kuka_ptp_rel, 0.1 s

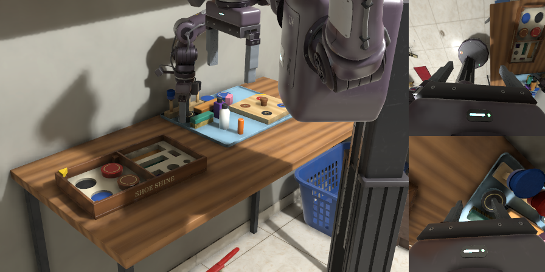R joints 78 88 -106 95 -61 1 105, 355 -490 40, 2 7 -100, -15 -99 -7, 68. L joints 162 43 -107 136 -75 60 -145, 269 134 418, 0 0 -100, 52 -85 0, 110. Torso joints 764. Base. Camera 366 1067 734, -5 -89 -44, -100 5 1

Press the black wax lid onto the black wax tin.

R: PTP_REL {A1 0.16, A2 0.21, A3 0.18, A4 0.08, A5 -0.34, A6 0.02, A7 -0.12}
R: GRIP(68.2)
L: PTP_REL {A1 0.06, A2 0.08, A3 0.02, A4 0.04, A5 -0.05, A6 0.05, A7 -0.03}
